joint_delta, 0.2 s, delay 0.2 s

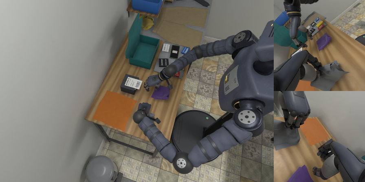R joints 34 22 -54 106 18 -78 38, 514 -31 118, 0 0 -100, 94 34 0, 37, tips 15 21 124, 21 73 125, 4 73 125, -12 74 122, -28 76 109. L joints 56 42 -72 84 100 -63 -65, 513 148 105, -1 0 -100, 7 100 0, 0, tips 11 -40 124, 21 -51 125, 6 -53 127, -13 -48 122, -28 -49 109. Torso joints 808. Base. Camera 462 558 1217, 12 -44 -89, -97 -24 -1

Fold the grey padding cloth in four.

R500500500501501499500499t500500500i499501500m500500500r500500500l500500500 L544495487542499492566500t507467484i499516493m499512494r500500500l500499500 B500500500
